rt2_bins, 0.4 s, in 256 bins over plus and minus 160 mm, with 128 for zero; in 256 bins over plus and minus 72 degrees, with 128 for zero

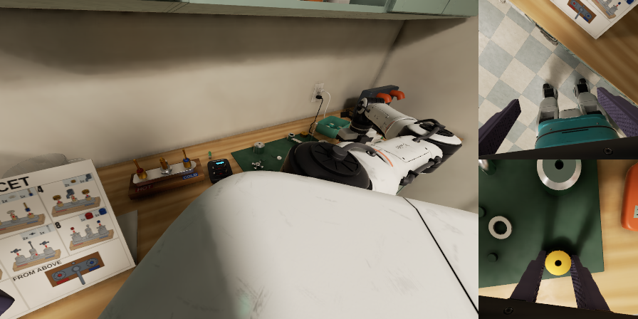R -168 -759 26, 0 -1 -100, -89 -46 1, 40. L 304 29 324, 0 0 -100, 0 -100 0, 128. Base. Head -71 39. Camera 97 -81 498, 25 -73 -63, -95 -32 0

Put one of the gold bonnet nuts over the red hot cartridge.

0 172 145 154 129 128 156 195 128 128 128 128 128 128 0 128 128 128 128 128
